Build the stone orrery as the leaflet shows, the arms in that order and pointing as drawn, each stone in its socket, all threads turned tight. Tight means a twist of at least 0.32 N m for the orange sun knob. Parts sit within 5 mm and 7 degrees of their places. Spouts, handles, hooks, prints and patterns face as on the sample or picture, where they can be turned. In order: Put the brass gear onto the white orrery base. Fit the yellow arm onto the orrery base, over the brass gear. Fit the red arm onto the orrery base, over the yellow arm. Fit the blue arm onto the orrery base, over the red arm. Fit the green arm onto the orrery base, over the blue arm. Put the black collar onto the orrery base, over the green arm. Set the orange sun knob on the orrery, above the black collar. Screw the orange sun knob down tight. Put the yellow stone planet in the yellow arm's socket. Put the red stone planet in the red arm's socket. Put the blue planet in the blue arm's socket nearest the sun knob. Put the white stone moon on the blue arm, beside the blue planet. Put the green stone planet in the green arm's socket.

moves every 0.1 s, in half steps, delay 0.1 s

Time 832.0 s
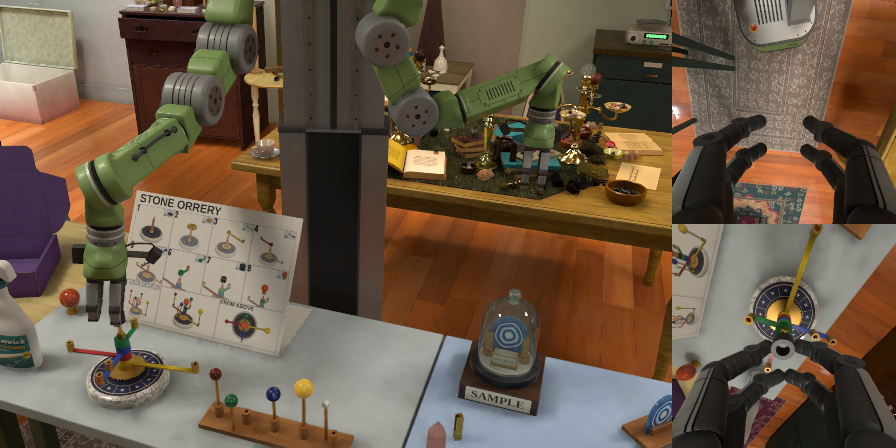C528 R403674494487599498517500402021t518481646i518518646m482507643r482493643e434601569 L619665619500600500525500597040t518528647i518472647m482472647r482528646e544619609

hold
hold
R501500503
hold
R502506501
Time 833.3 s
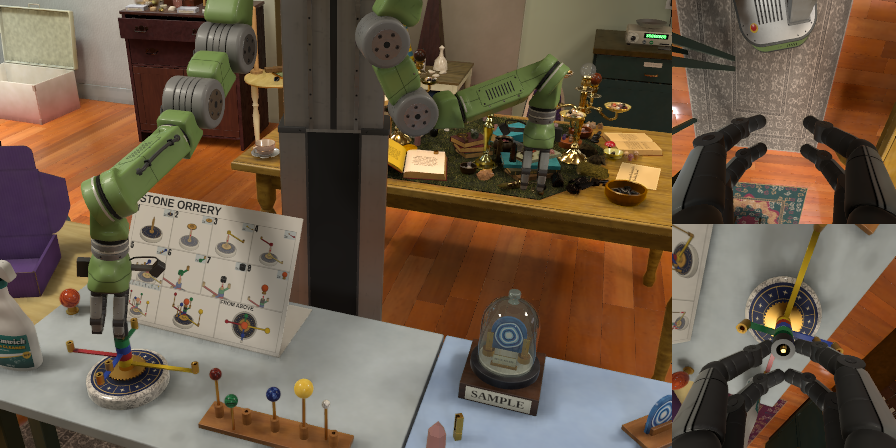C528 R403682494486599498517500402020t518482646i518518646m482507643r482493643e434602568 L619665619500600500525500597040t518528647i518472647m482472647r482528646e544619609

hold
hold
hold
Rt500506498i500491497
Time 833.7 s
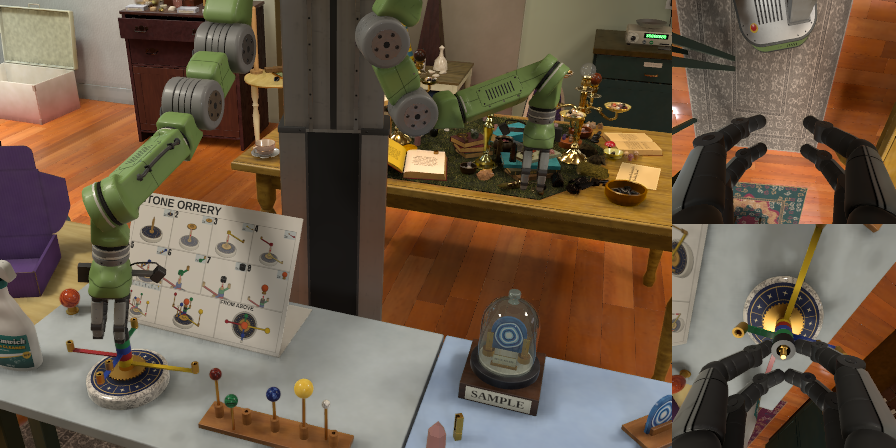C528 R403683494486599497517500402022t518481646i518519646m482507643r482493643e434603568 L619665619500600500525500597040t518528647i518472647m482472647r482528646e544619609

Rt500502500i500497500m500499500r500501500
Rt500499500i500501500m500501500r500499500
Rt500499500i500501500m500502500r500498500
Rt500498500i500501500m500502500r500498500
Rt500497500i500502500m500503500r500497500
Rt500494500i500506500m500509501r500491501
R500500500t500488500i500512500m500519502r500482502
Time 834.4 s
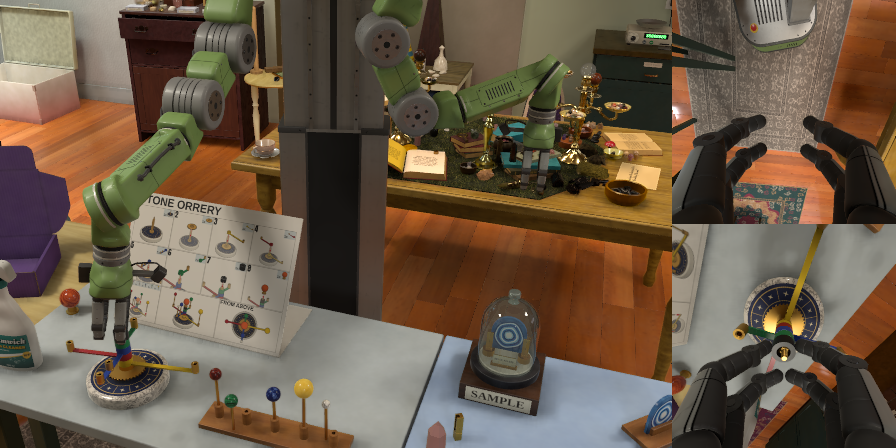C528 R403683495486599498517500402026t518479646i518521646m482510643r482490643e434603568 L619665619500600500525500597040t518528647i518472647m482472647r482528646e544619609

Rt500489500i500511500m500520503r500480503
Rm500516502r500484502
hold
Rt500500501
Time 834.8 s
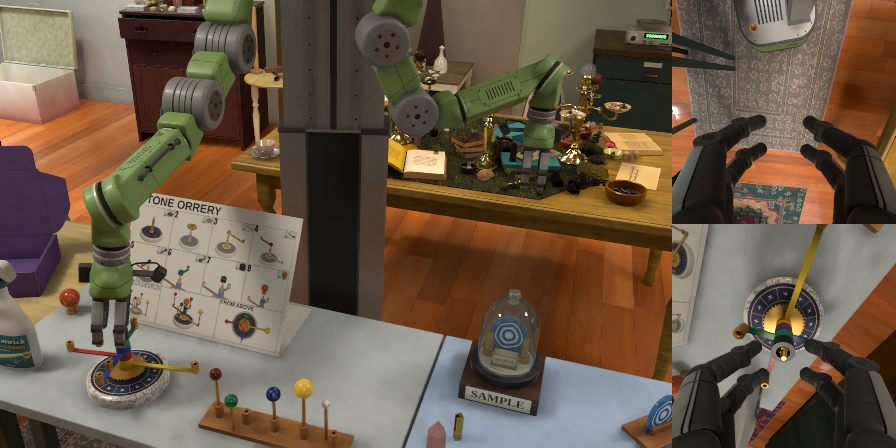C528 R403683494486599497517500402049t518467646i518532646m482530646r482470646e434603568 L619665619500600500525500597040t518528647i518472647m482472647r482528646e544619609

R500498500m500502501
R499486502r500499501
R498472504
R492460512501496498500
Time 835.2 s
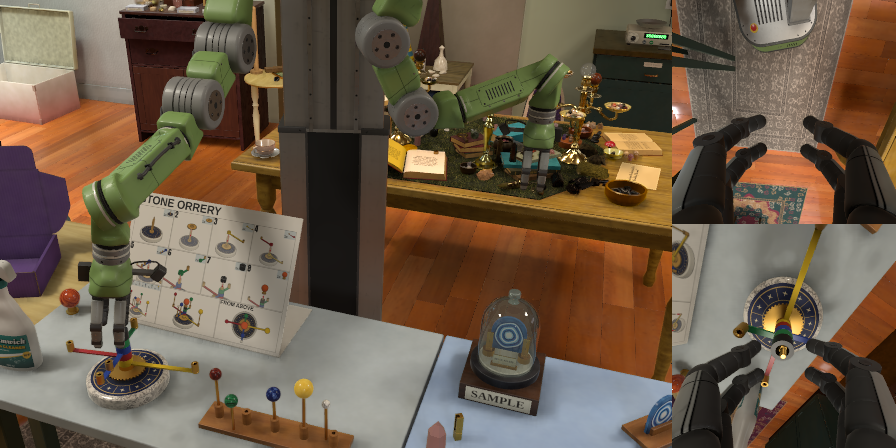C528 R403681494486599497518500402049t518467647i518533646m482533647r482468646e434602568 L619665619500600500525500597040t518528647i518472647m482472647r482528646e544619609

R482458522502490496500
R462470543502484496500
R442486565504478497500
R433502578505476496500e481522549 Le500496500
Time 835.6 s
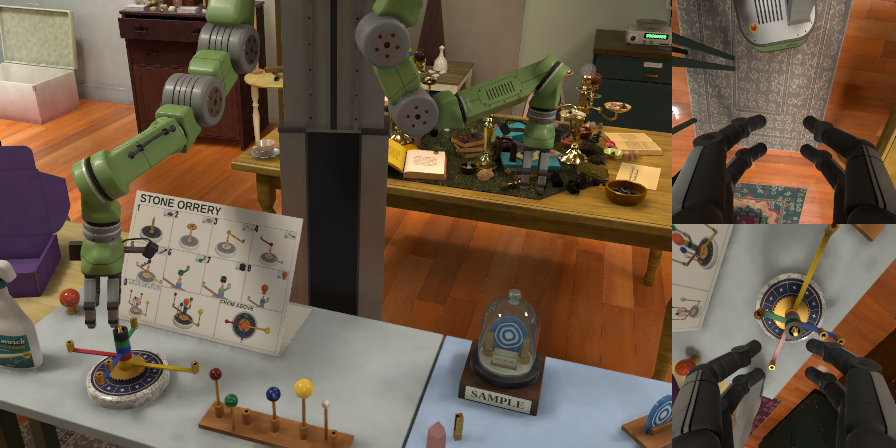C528 R397673501488599497527500404049t518467647i518533646m482533647r482467647e432603576 L619665619500600500525500597040t518528647i518472647m482472647r482528646e544619609

R431512581505476496500
R433522582505474496500
R435526581505472496500
R442532582505472496500
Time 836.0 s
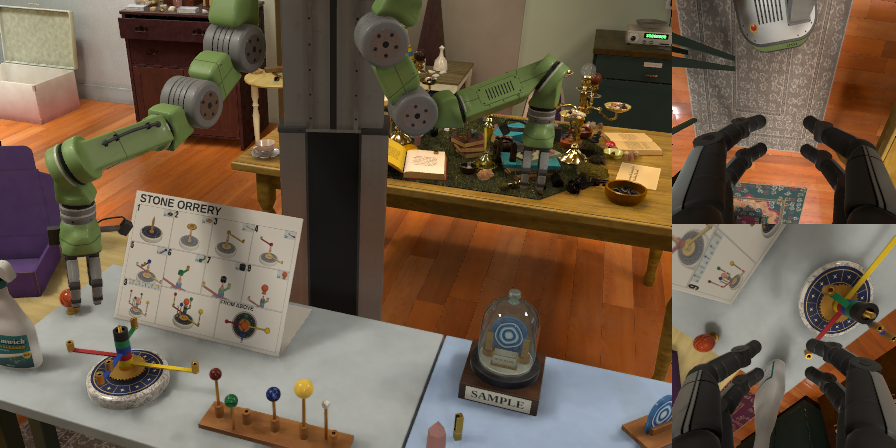C528 R383676519492600498545501411049t518467647i518533646m482533647r482467647e428608586 L619664619500600500525500597040t518528647i518472647m482472647r482528646e544619609

R443534583505472496500
R444532586503472495500
R444530586503472495500
R448532583502472496500
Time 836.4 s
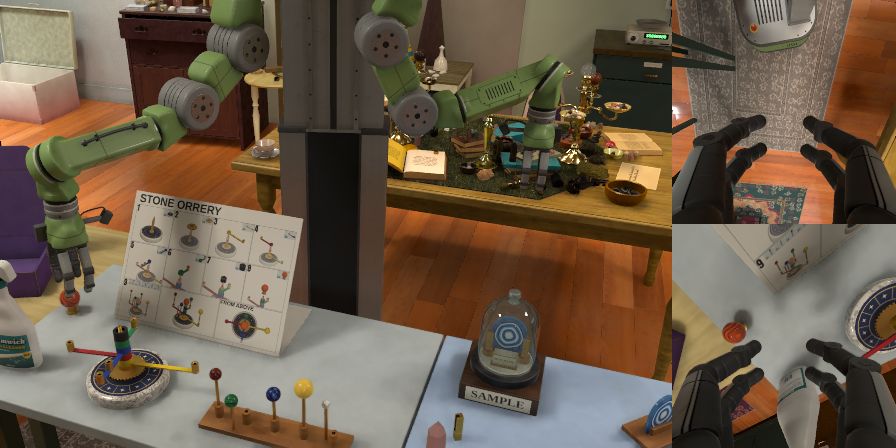C528 R370683537497600499563501422049t518467647i518533646m482533647r482467647e425611593 L619665619500600500525500597040t518528647i518472647m482472647r482528646e544619609

R452534576502474496500
R465540559504480497500
R478540538503486499500
R491526518
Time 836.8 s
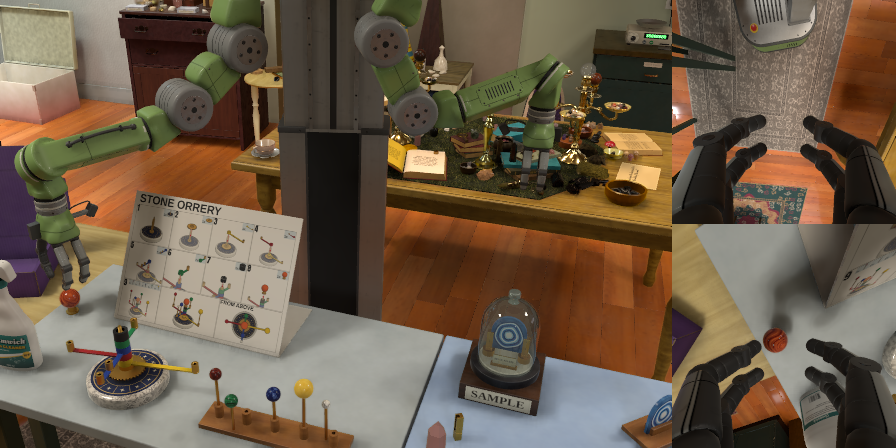C528 R361690552501600500575500434049t518467647i518533646m482533647r482467647e421613597 L619664620500600500525500597040t518528647i518472647m482472647r482528646e544619609

hold
R502500501499500502500
hold
hold
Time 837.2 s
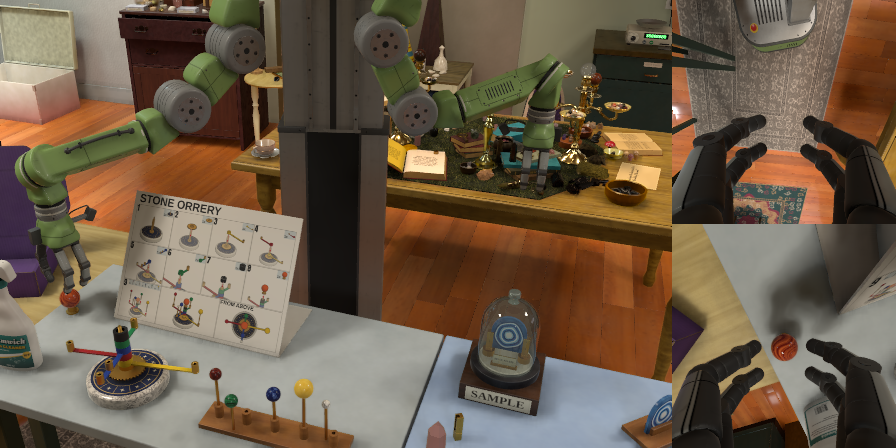C528 R361692553500600500577500436049t518467647i518533646m482533647r482467647e422614597 L619664619500600500525500597040t518528647i518472647m482472647r482528646e544619609

R498518499
R497534496
R499538497
R500538500
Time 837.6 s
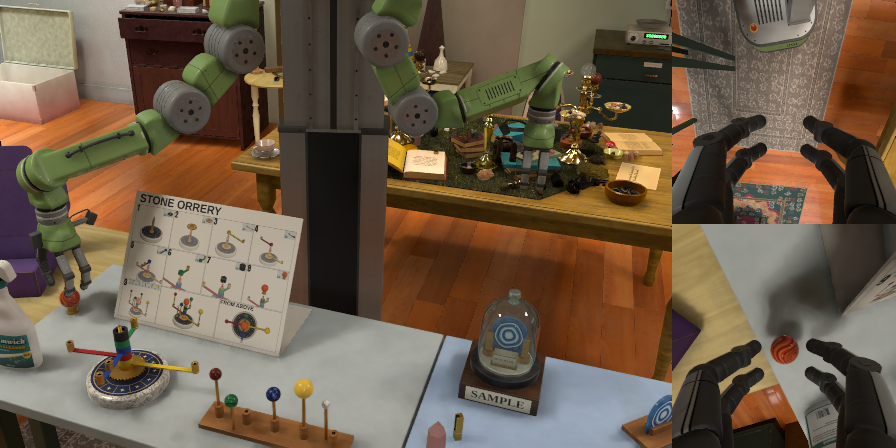C528 R360697553500600500577500436049t518467647i518533646m482533647r482467647e420614596 L619665619500600500525500597040t518528647i518472647m482472647r482528646e544619609

R502534501
R500526500
R501516503
hold
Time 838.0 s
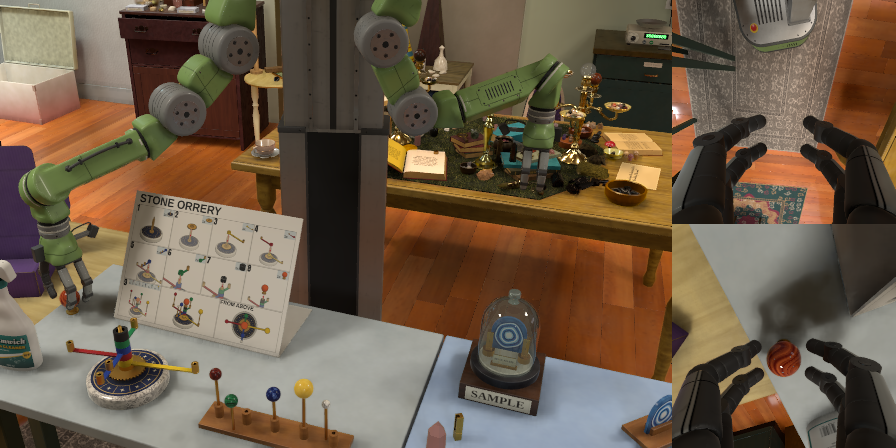C528 R360703552500600500577500436049t518467647i518533646m482533647r482467647e419615595 L619664619500600500525500597040t518528647i518472647m482472647r482528646e544619609

hold
hold
Rt500504500i500498501m500497500r500503500
Rt500506500i500496501m500495500r500505500
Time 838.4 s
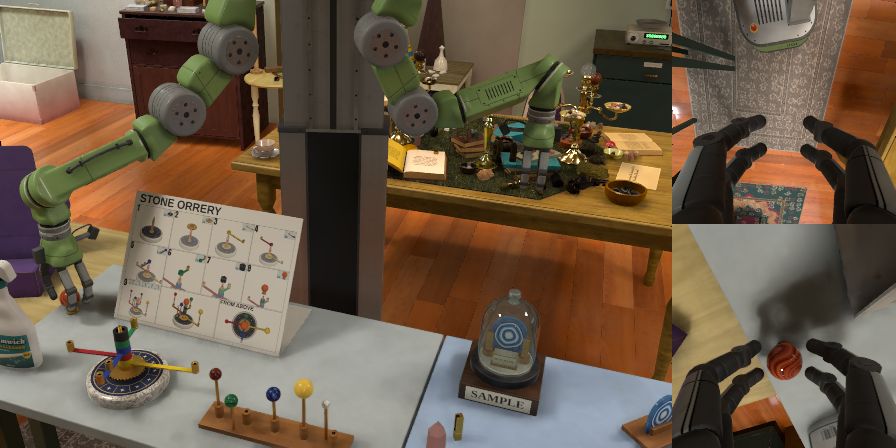C528 R360703553500600500577500436049t518468647i518533646m482532647r482468647e419615595 L619664619500600500525500597040t518528647i518472647m482472647r482528646e544619609

Ri500495501m500494500r500506500
Rt500506500i500494500m500494500r500506500
Rt500506500i500494500m500494500r500506500
Rt500506500i500494500m500494500r500506500
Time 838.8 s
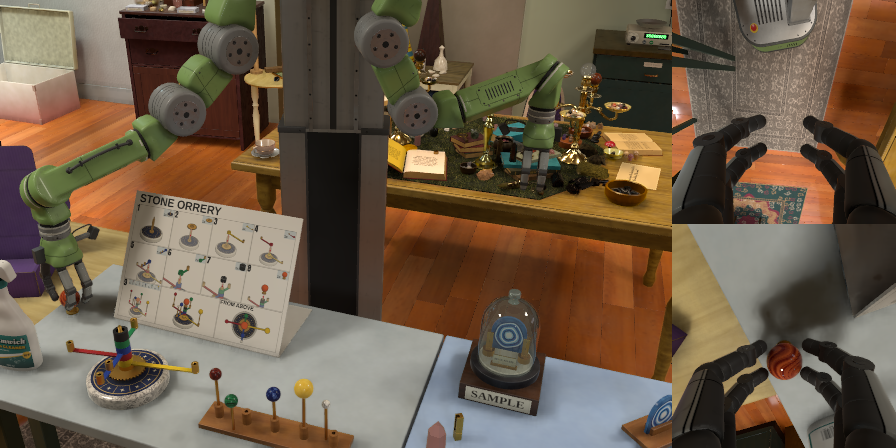C528 R360703553500600500577500436035t518476647i518527647m482525647r482475647e419615595 L619664619500600500525500597040t518528647i518472647m482472647r482528646e544619609

Rt500506500i500494500m500494500r500506500
Rt500506500i500494500m500494500r500506500
Rt500501500i500494500m500498500r500506500
Ri500498499m500499499r500506499
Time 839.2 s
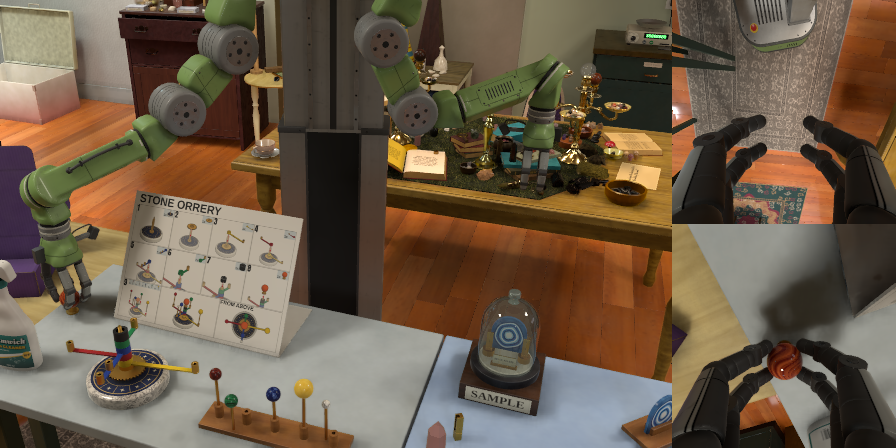C528 R360703553500600500577500436025t518481648i518521648m482521647r482480647e419615595 L619664619500600500525500597040t518528647i518472647m482472647r482528646e544619609

Rt500510496i500487495m500486495r500512495
Rt500520492i500476489m500474489r500523489
R500498500i500474489m500473489r500524489
R500484500t500517493i500476490m500476490r500522491
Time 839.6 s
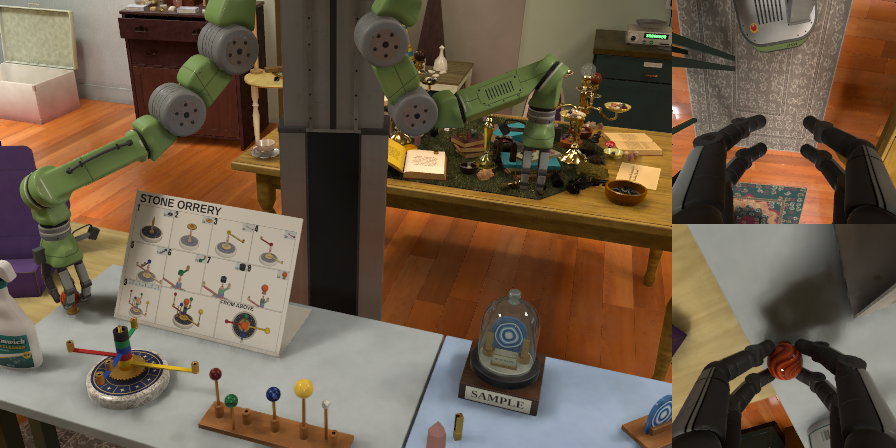C528 R360703553500600500577500436021t519483646i518519646m482519646r482483646e419615595 L618664619500600500525500597040t518528647i518472647m482472647r482528646e544619609

R504470497500498500500
R514458487500482500500
R530452473500464500500t500517493i500475490m500475490r500523490
R549452453500450500500t499519491i500472487m500472487r500526487
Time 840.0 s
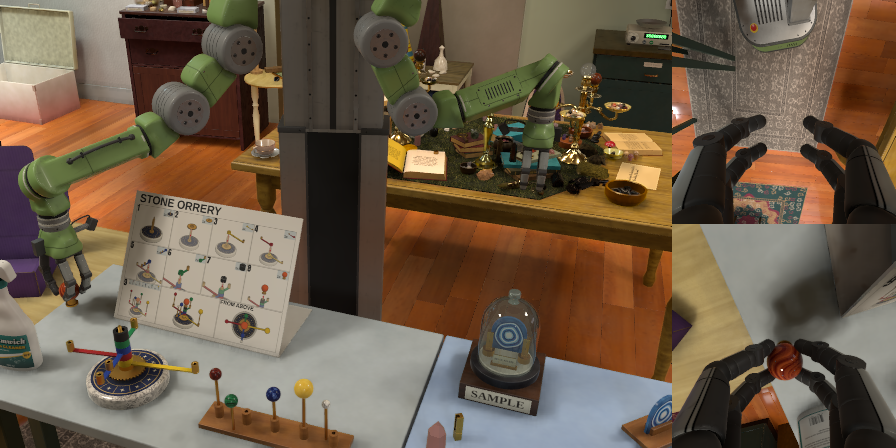C528 R363695549500600500585500447020t519483646i518519646m482519646r482483646e422614596 L618664619500600500525500597040t518528647i518472647m482472647r482528646e544619609

R562454440500442500500t499522490i500470485m500469485r500529485
R566456433500440500500t499523489i500468484m500468484r500531484
R566458428500438500500
R566460428501438498500
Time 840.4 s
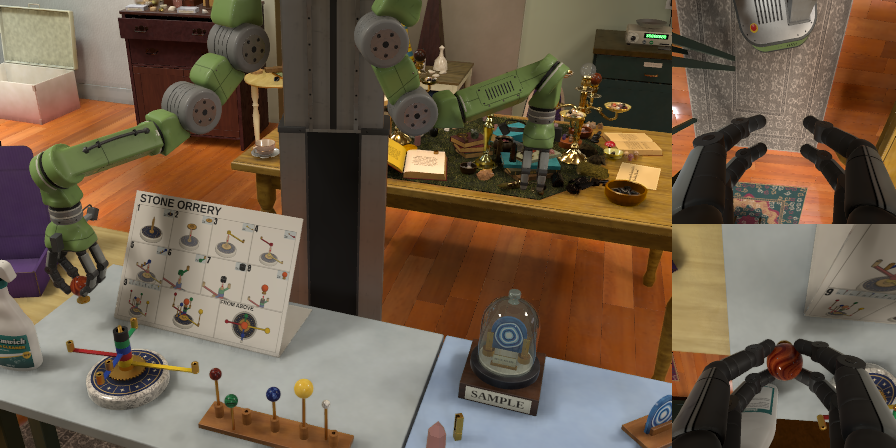C528 R377685535499600500599501489020t519483646i518519646m482518646r482483646e428613593 L619665619500600500525500597040t518528647i518472647m482472647r482528646e544619609

R565460426501436498500
R565462426500436500500
R564462425498436499500
R561460421499436497500
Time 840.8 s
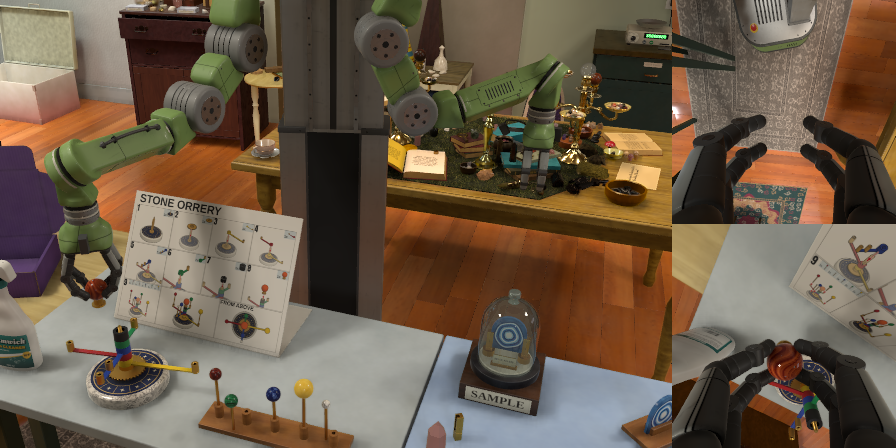C528 R391676518499600500593501536020t519483646i518519646m482519646r482483646e430610585 L619664619500600500525500597040t518528647i518472647m482472647r482528646e544619609

R559462420501438498500
R554466422500440500500
R551472427498440499500
R540484440498448499500
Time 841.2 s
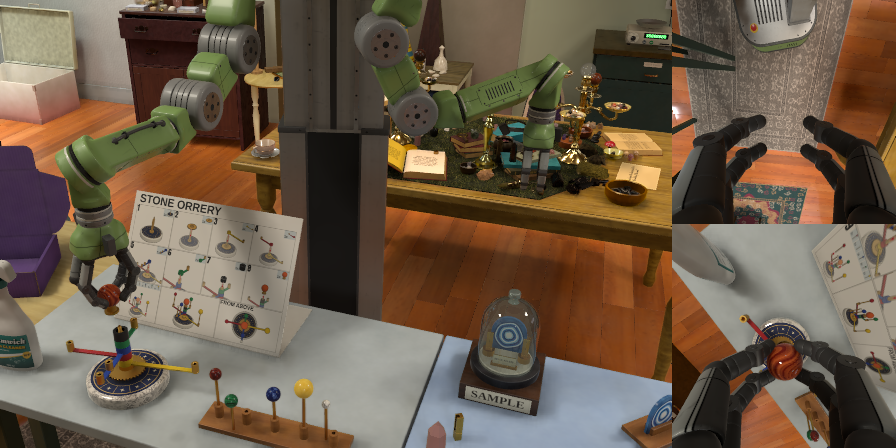C528 R403669501499600501566500575020t519483646i518519646m482518646r482483646e432604573 L619665619500600500525500597040t518528647i518472647m482472647r482528646e544619609

R528498458498462499500
R515502479498478499500
hold
R499500502500500500500
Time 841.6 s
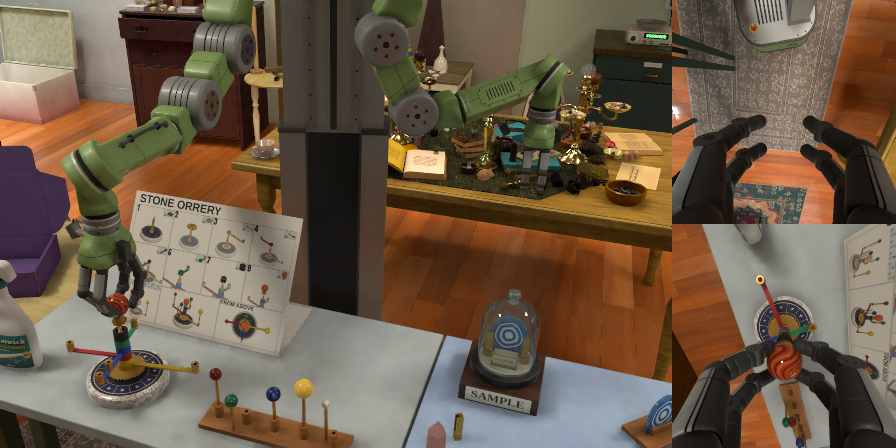C528 R407669495500600500551500586020t519484646i518519646m482518646r482483646e432603568 L619665619500600500525500597040t518528647i518472647m482472647r482528646e544619609

hold
hold
R501502503498486499500i501469485m501468484r501530485
R499500502498472499500
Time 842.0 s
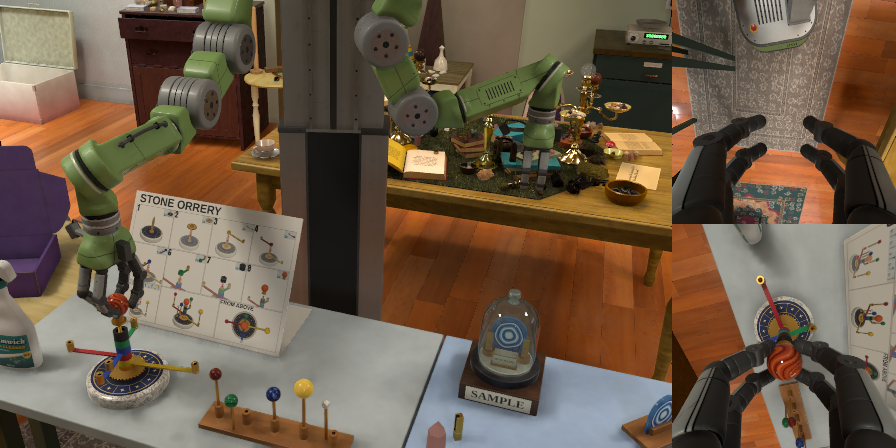C528 R407669495500600500548500588020t519484646i518519646m482518646r482483646e432603568 L619665619500600500525500597040t518528647i518472647m482472647r482528646e544619609

R498500504500458500500
R498500504500448500500
R498502504500448500500i501468485m501468484r501530485
R496502503500454500500i501468485m501468484r501530485
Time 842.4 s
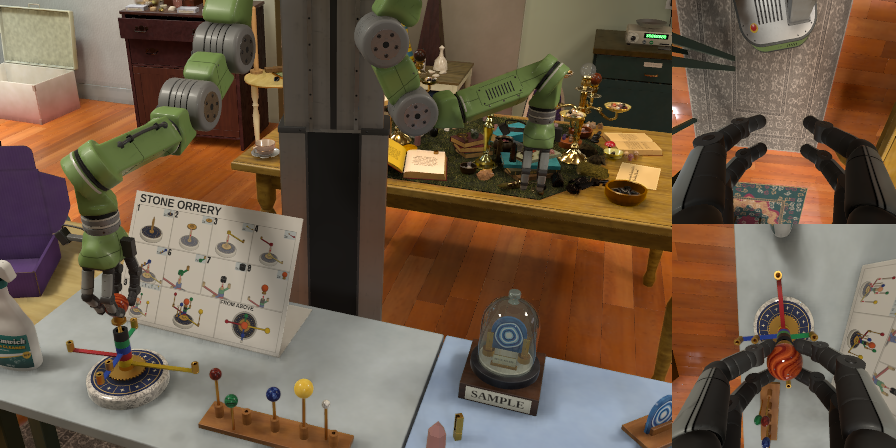C528 R407669495500600500514500599020t519483646i518519646m482518646r482483646e432604568 L619665619500600500525500597040t518528647i518472647m482472647r482528646e544619609

R498506504500466500500i501469485m501468484r501530485
R499510502498478499500i501469485m501468484r501530485
R499516502498490499500i501469484m501468484r501530485
R499520502i501469484m501468484r501530485
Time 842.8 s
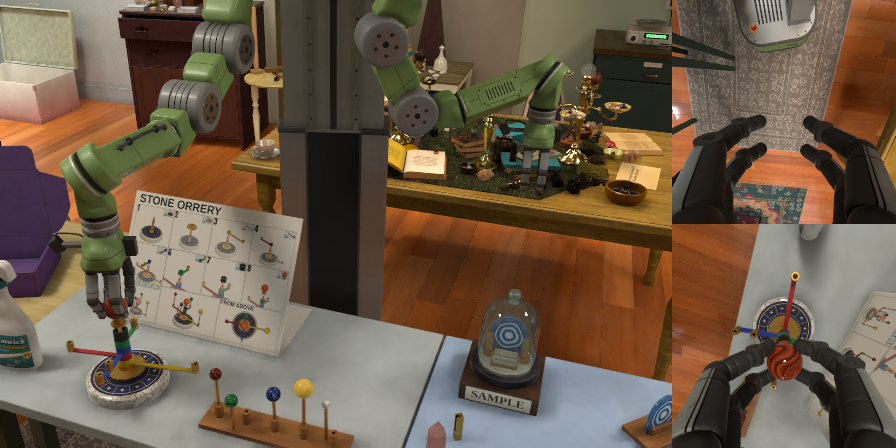C528 R406671495500600500496500600019t519484646i518519646m482518646r482483646e432604568 L619665619500600500525500597040t518528647i518472647m482472647r482528646e544619609

R499514502t499522490i501469484m501468484r501530485
Ri501469485m501469485r501530485
Ri501469485m501469485r501530485
Ri501469485m501469485r501530485
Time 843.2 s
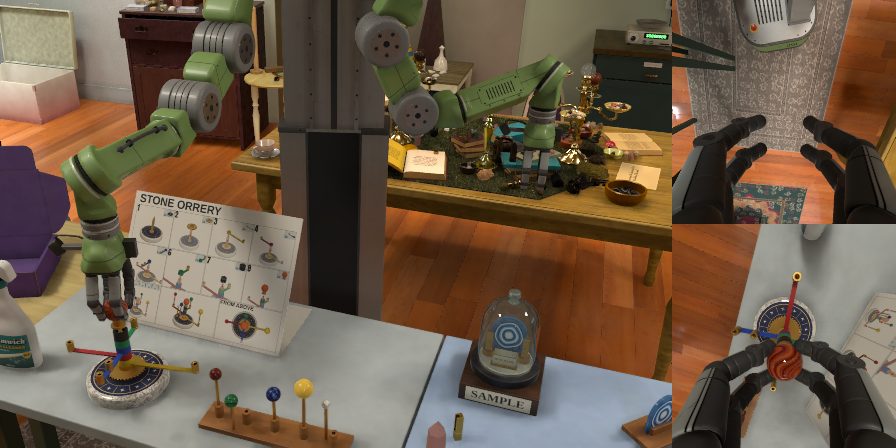C528 R406671495500600499496501600019t519484646i518519646m482518646r482483646e431604568 L619665620500600500525500597040t518528647i518472647m482472647r482528646e544619609

Ri502469485m502469485r502530485
R500510504i502469485m502469485r502530485
R503508504i502469485m502469485r502530485
Ri502469485m502469485r502530485
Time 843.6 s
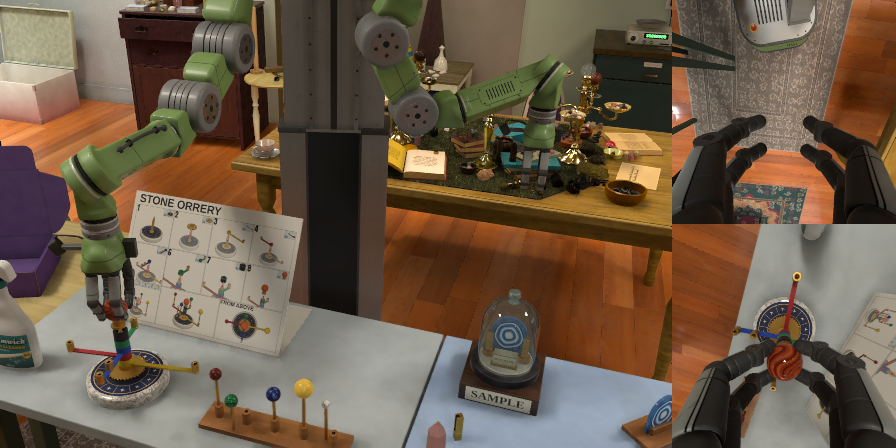C528 R406671495500600499496501600019t519484646i518519646m482518646r482483646e432604568 L619665619500600500525500597040t518528647i518472647m482472647r482528646e544619609

R505508503i502469485m502469485r502530485
Ri502469485m502469485r502530485
R503506504i502469485m502469485r502530485
Ri502469485m502469485r502530485
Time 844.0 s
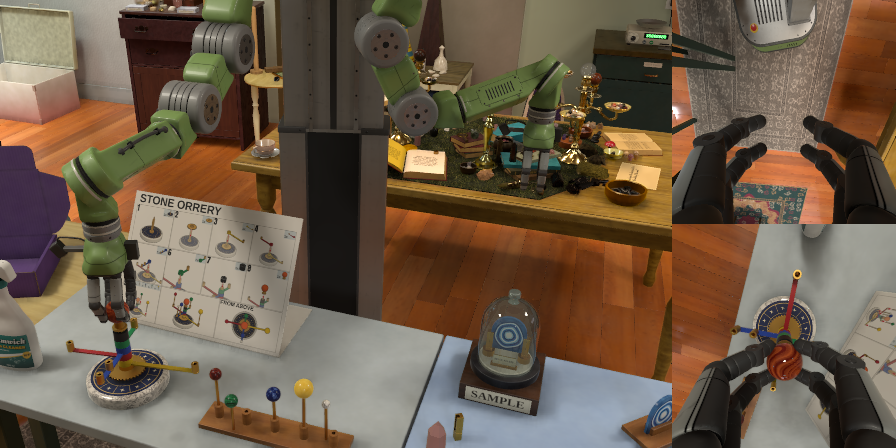C528 R407672495500600499496501600019t519483646i518518646m482518646r482483646e432605568 L619665619500600500525500597040t518528647i518472647m482472647r482528646e544619609

Ri502469485m502469485r502530485
Ri502469485m502469485r502530485
Ri502469485m502469485r502530485
R501500503i502469485m502469485r502530485
R502502501i502469485m502469485r502531484
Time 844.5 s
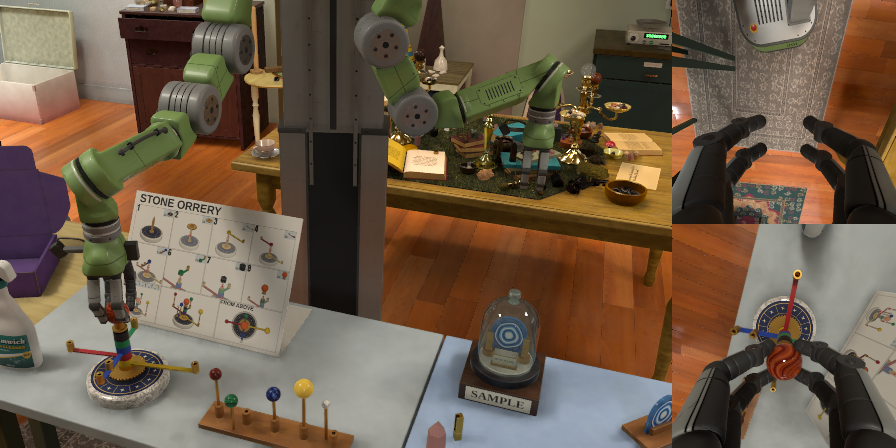C528 R407672495500600499496501600019t519483646i518518646m482518646r482483646e432605569 L619664619500600500525500597040t518528647i518472647m482472647r482528646e544619609

R500504500i502469485m502469485r502530485
Ri502469485m502469485r502530485
Ri502469485m502469485r502530485
Ri502469485m502469485r502530485
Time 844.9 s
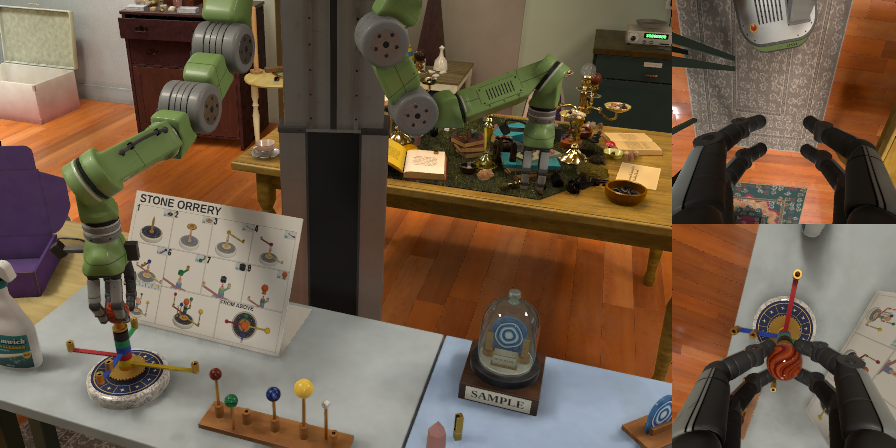C528 R407673495500600499496501600019t519483646i518518646m482518646r482483646e432605568 L619665619500600500525500597040t518528647i518472647m482472647r482528646e544619609

Ri502469485m502469485r502530485
R502504501500508500500t498529484i502460477m502460476r502539476
R501502503500522500500t498531483i502458475m502458474r502541474
R501502503500548500500t498531482i502458474m502458473r502541473
R500502500500582500500i502458473m502458473r502541473
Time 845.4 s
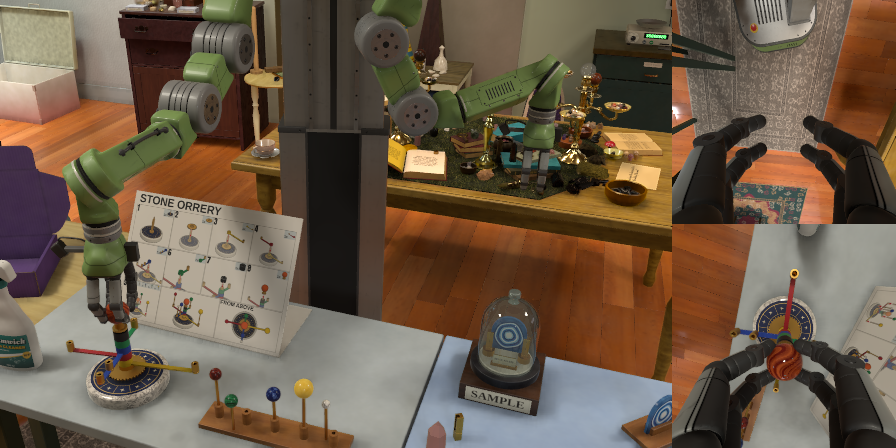C528 R407673495500600500508500600019t519484646i518518646m482518646r482483646e432604568 L619665619500600500525500597040t518528647i518472647m482472647r482528646e544619609

R502502501500600500500i502458474m502458474r502541474
R501502503498606499500t499531482i502457473m502457473r502542473
R502502501498606499500t499532481i502457472m502456471r502542472
R502502501501606498500i502456472m502456471r502542472
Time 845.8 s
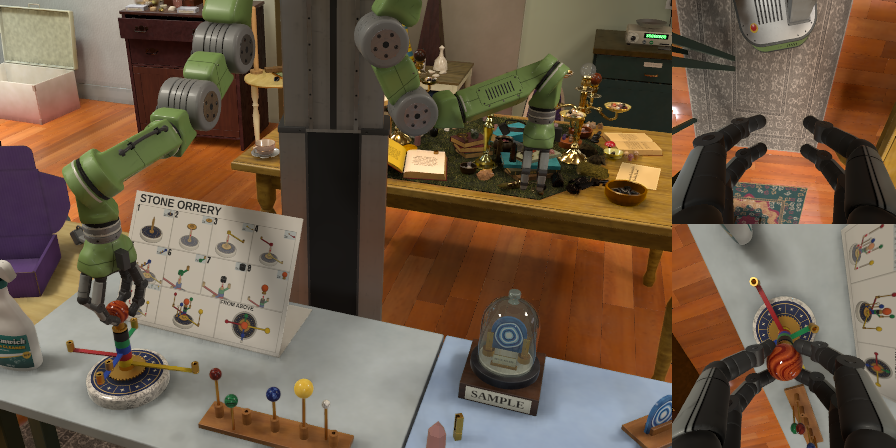C528 R407673495500600499574501568018t519484646i518518646m482518646r482484645e432602568 L619665619500600500525500597040t518528647i518472647m482472647r482528646e544619609

R502502501501608498500i502456472m502456472r502542472e499496497 Le500496500
R502502501500608500500i502456472m502456472r502543472
R502502501500606500500i502456472m502456472r502543472
R502502501500606500500i502456472m502456472r502543472
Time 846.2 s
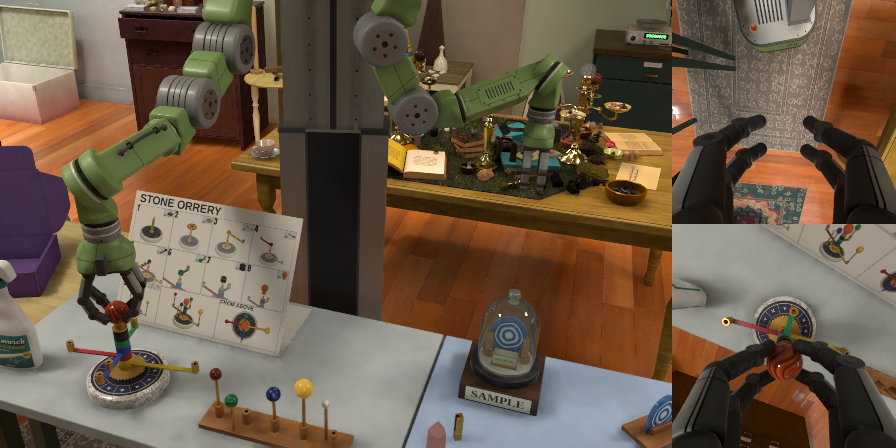C528 R407673495500600500600500494018t519484646i518518646m482518646r482483645e432601567 L619664619500600500525500597040t518528647i518472647m482472647r482528646e544619609

R502500501500608500500i502456472m502456472r502543472
R502500501500608500500i502456472m502456472r502543472
R503502499498608499500i502456472m502456472r502543472
R503500499498606499500i502456472m502456472r502543472
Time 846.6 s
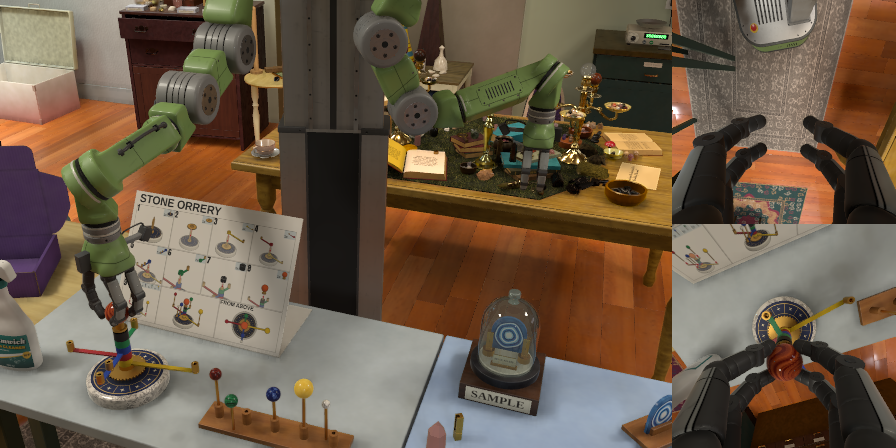C528 R407673495500600500565500424018t519484646i518518646m482518646r482483645e432599567 L619664619500600500525500597040t518528647i518472647m482472647r482528646e544619609

R503500499500608500500i502456472m502456472r502543472
R503500499500608500500i503456472m503456472r503543472
R503500499500606500500i503456472m503456472r503543472
R501500498500606500500i503457472m503456472r503543472
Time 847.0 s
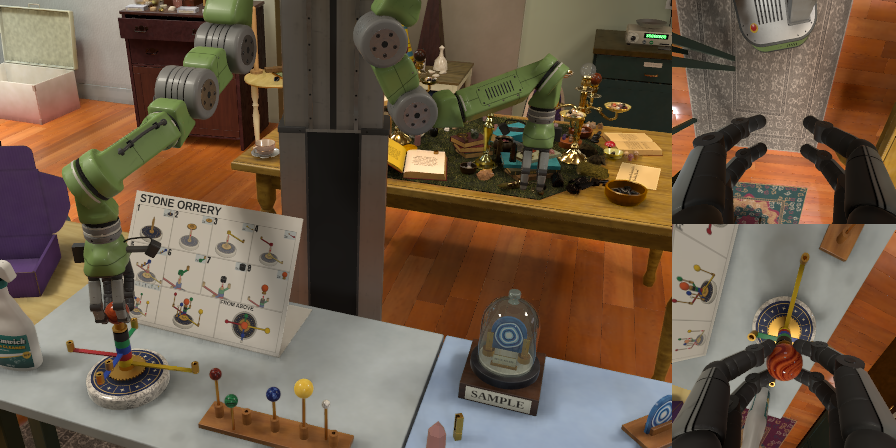C528 R407673495500600500489500401018t519484646i518518646m482518646r482483645e432596567 L619664619500600500525500597040t518528647i518472647m482472647r482528646e544619609

R501500498500608500500t498532482i503456472m503456472r503543472
R500500500498608499500i503457472m503456472r503543472e500496500 Le500496500
R500500500498606499500i503456472m503456472r503543472
R500500500500606500500i503457472m503456472r503543472
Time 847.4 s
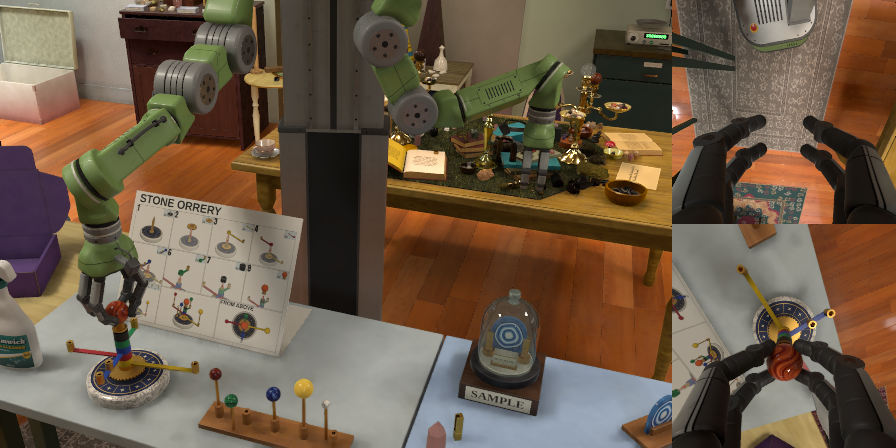C528 R407673495500600500421500439018t519484646i518518646m482518646r482484645e431595567 L619665619500600500525500597040t518528647i518472647m482472647r482528646e544618609

R500500500500608500500i503457472m503456472r503542472
R500500500500608500500i503457472m503457472r503542472
R500500500500606500500i503457472m503457472r503542472
R500500500500606500500i503457472m503457472r503542472
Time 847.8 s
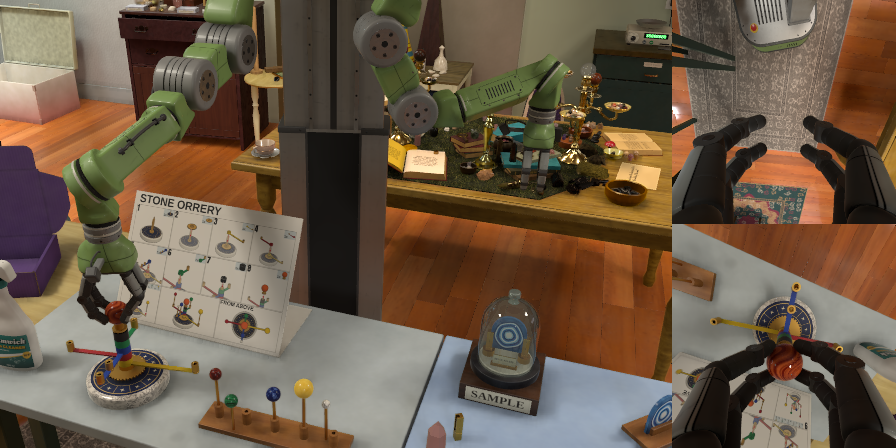C528 R407673495500600500401500514018t519484646i518518646m482518646r482484645e431591566 L619665619500600500525500597040t518528647i518472647m482472647r482528646e544618609

R500500500500608500500i503457472m503456472r503542472
R500500500500608500500i503457472m503456472r503542472
R500500500500584500500i503457472m503456472r503542472
R499500502498540499500i503457472m503456472r503542472
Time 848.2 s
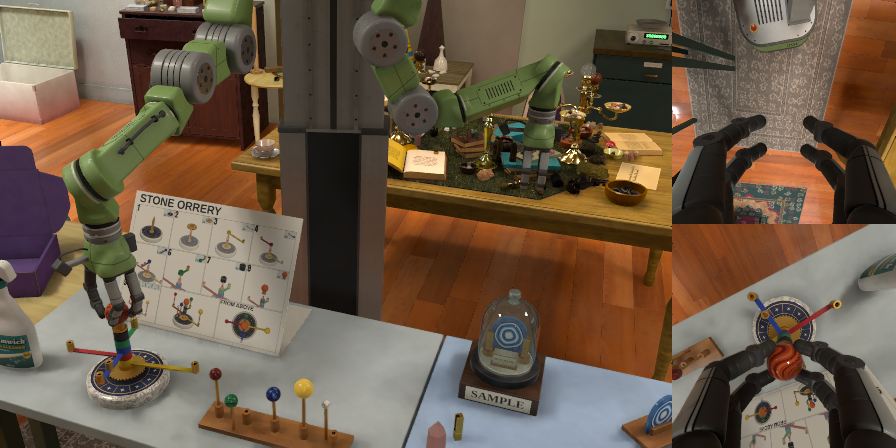C528 R407673495500600500440500580018t519484646i518518646m482518646r482484645e431588565 L619665619500600500525500597040t518528647i518472647m482472647r482528646e544618609

Ri503457472m503456472r503542472
R502500501500500500500i503457472m503457472r503542472
Ri503457472m503457472r503542472
Rt498531482i503457472m503456472r503542472
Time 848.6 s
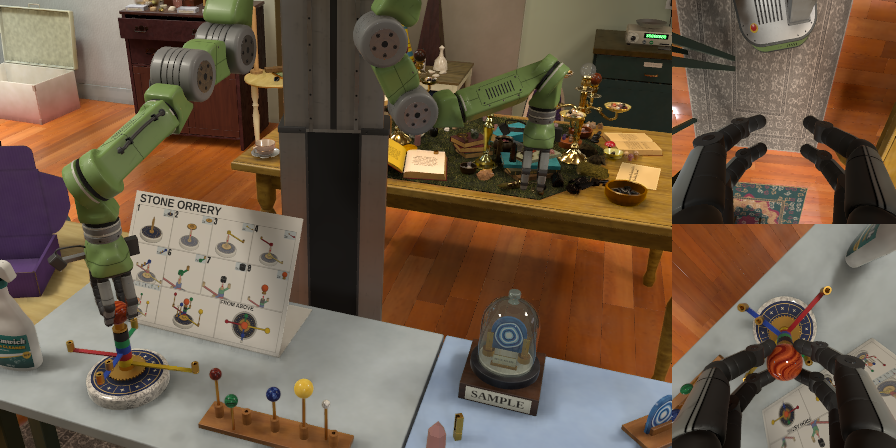C528 R407673495500600500448500586018t519484646i518518646m482518646r482484645e431588565 L619665619500600500525500597040t518528647i518472647m482472647r482528646e544618609

Rt499517492i502475489m502475489r502524489
Rt500501500i500499500m500499500r500501500
R499500502t500499500i500501500m500501500r500499500e501504503
Rt500499500i500501500m500501500r500499500e501504503
Rt500499499i500501499m500501499r500499499
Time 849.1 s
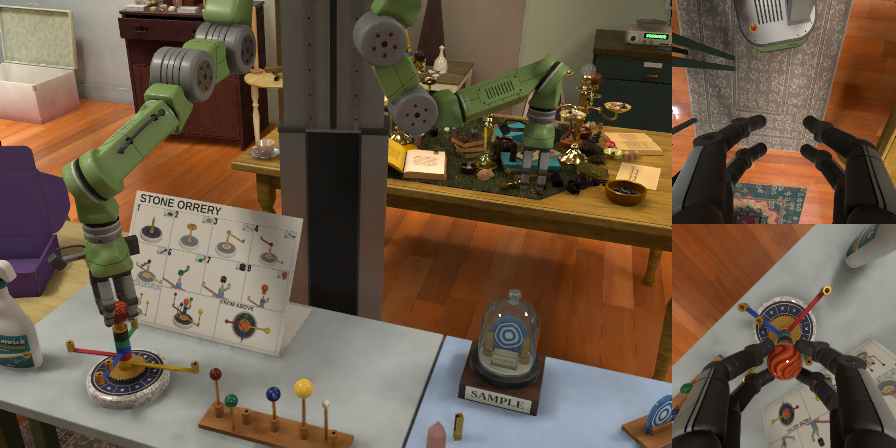C528 R407673495500600500448500585023t519482646i518521646m482520646r482481646e431588565 L619665619500600500525500597040t518528647i518472647m482472647r482528646e544619609

Rt500498500i500501500m500502500r500499500
Rt499493500i500505500m500506500r500494500
Rt499492500i500507500m500507500r500492500
Rt499494500i500507500m500506500r500492500
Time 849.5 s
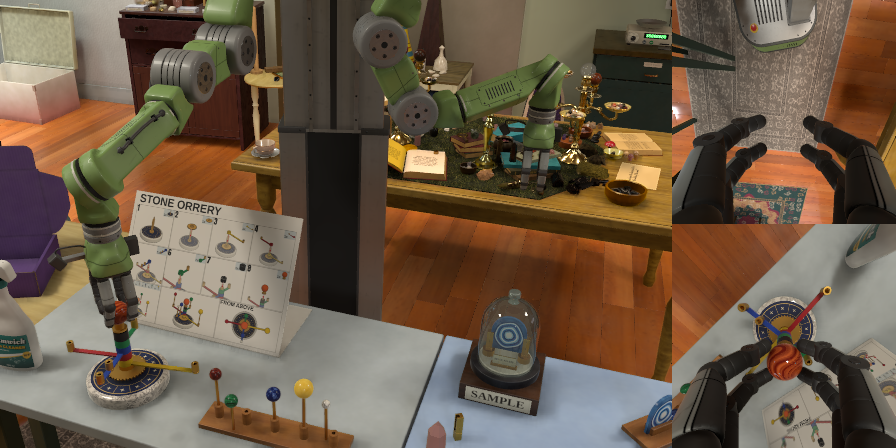C528 R407673495500600500448500585033t519476646i518525646m482525646r482477646e431588565 L619665619500600500525500597040t518528647i518472647m482472647r482528646e544619609

Rt500498500i500502500m500501500r500497500
R502502501500488500500e501510503 Le500496500
R502500501500464500500i500498500
R501502503500438500500
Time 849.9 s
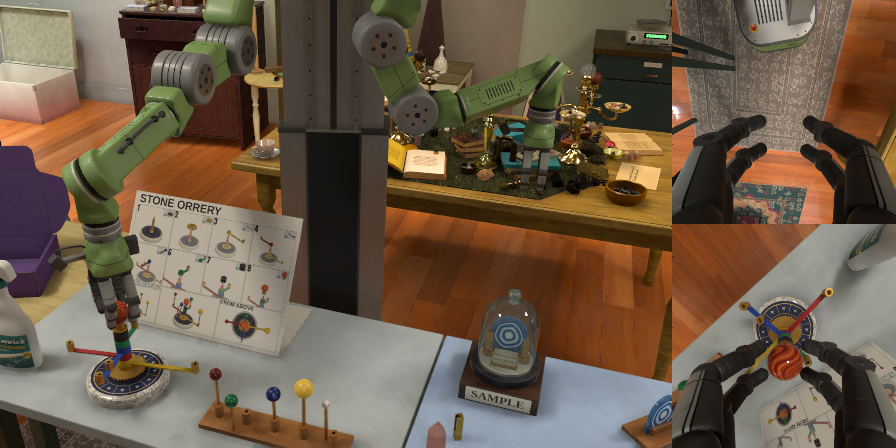C528 R407673495500600500438500578038t519474646i518527646m482526646r482473646e431590566 L619665619500600500525500597040t518528647i518472647m482472647r482528646e544618609

R499500502500414500500
R499502502500402500500
R499500502500398500500
R499502502500396500500
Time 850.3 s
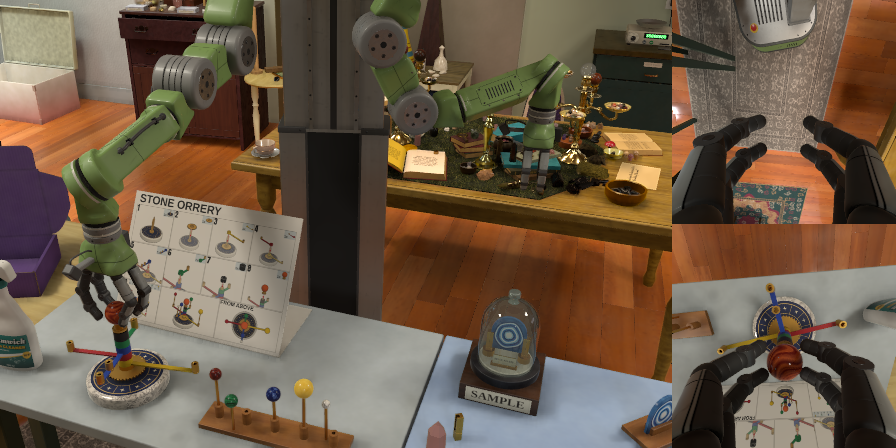C528 R407673495500600500402500520037t519474646i518526646m482526646r482473646e431592566 L619665619500600500525500597040t518528647i518472647m482472647r482528646e544618609

R501502503498396499500
R502500501498396499500
R499500502499396502500
R499502502499396502500
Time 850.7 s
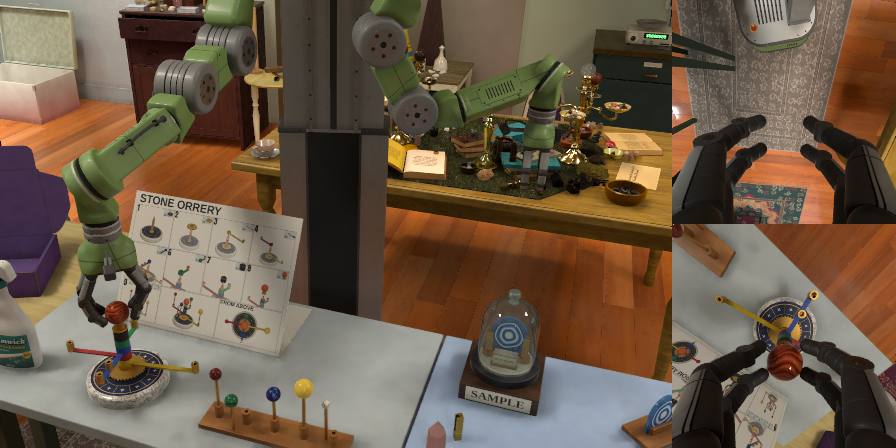C528 R407673495500600500416500445037t519474646i518526646m482526646r482473646e431595567 L619665619500600500525500597040t518528647i518472647m482472647r482528646e544618609

R499502502500396500500
R500502500500398500500
R500500500500398500500
R501500503500396500500
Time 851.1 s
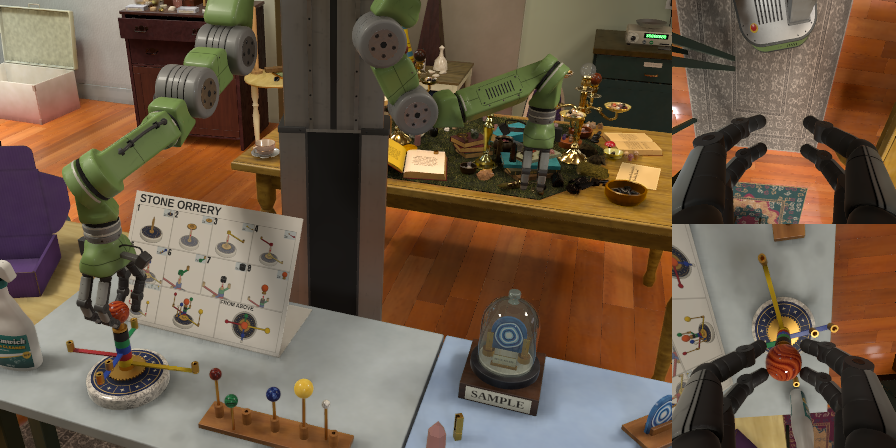C528 R407673495500600500479500402037t519474646i518526646m482526646r482473646e432597567 L619665619500600500525500597040t518528647i518472647m482472647r482528646e544618609

R501500503500396500500
R499502502500396500500
R500502500500396500500
R500502500500396500500
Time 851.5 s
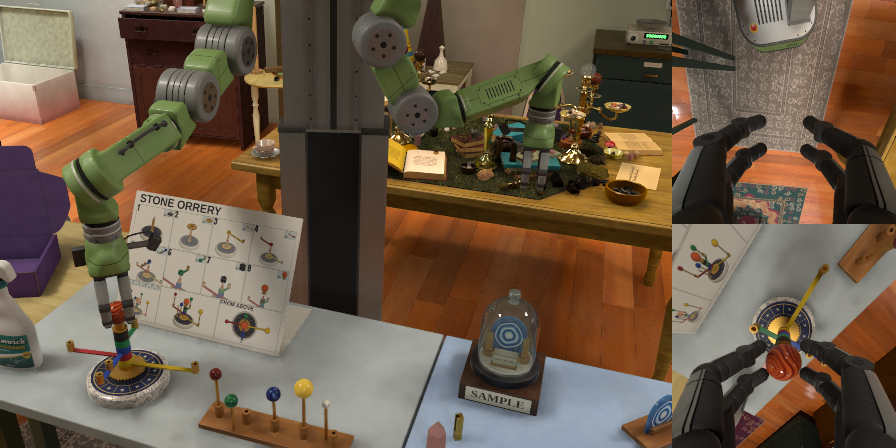C528 R407673495500600500554500416037t519474646i518526646m482526646r482473646e432599567 L619665619500600500525500597040t518528647i518472647m482472647r482528646e544618609

R499502502500398500500
R501502503500398500500
R501500503499396502500
R499500502497396501500
